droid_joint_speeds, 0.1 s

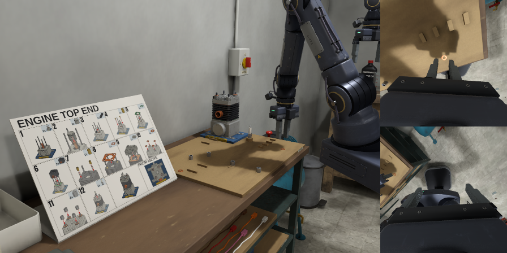R joints -14 5 20 99 -18 88 36, 341 -125 1209, 0 0 -100, 0 -100 0, 110. L joints 4 22 -6 131 -39 29 35, 326 254 921, 0 0 -100, 17 -99 0, 26. Torso joints 576. Base. Camera -724 959 1298, 92 -28 -27, -29 -96 0

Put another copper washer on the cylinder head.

[0.00, 0.00, 0.00, 0.00, 0.00, 0.00, 0.00, 0.00, 0.09, 0.02, 0.06, 0.01, 0.00, -0.03, -0.14, 0.76, 0.000, 0.000, 0.000, 0.00]
